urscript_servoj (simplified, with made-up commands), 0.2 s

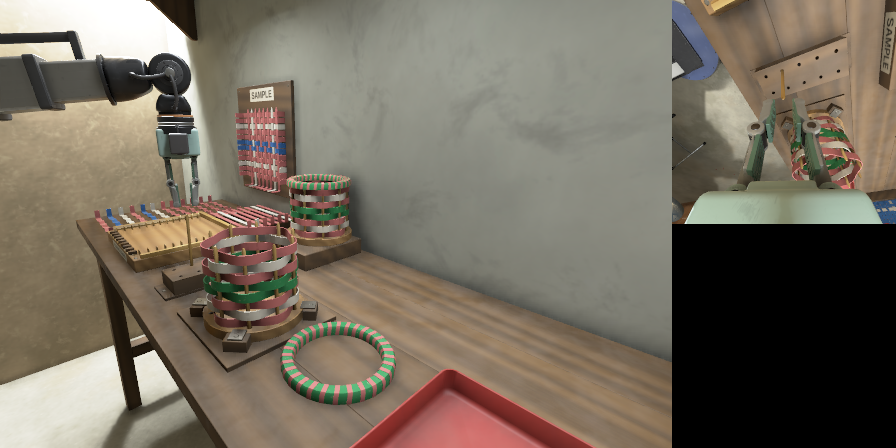R joints 19 97 62 61 0 -97 -91, 599 -185 182, 0 0 -100, 95 -31 0, 20. Torso joints 649. Base. Camera 364 -893 327, 65 71 -28, 74 -67 0
servoj([0.3265, 1.6915, 0.062, 0.061, 0.0020, -1.6904, -1.5865])
rq_move(202)
set_torso([0.649])
set_base([0.000, 0.000, 0.0000])

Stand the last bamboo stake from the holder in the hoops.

servoj([0.3263, 1.6729, 0.060, 0.060, 0.0026, -1.6722, -1.5856])
